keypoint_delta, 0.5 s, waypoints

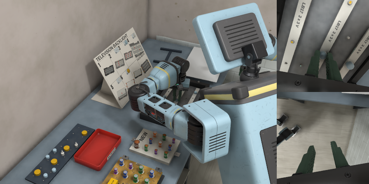R 548 882 1366, 0 100 1, 12 -1 99, 36. L 211 994 1316, 0 100 0, -97 0 24, 15. Base. Camera 1025, 0 59 81, 100 -1 0

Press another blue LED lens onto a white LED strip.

R500500500 L500500500489501503511501497 B500500500
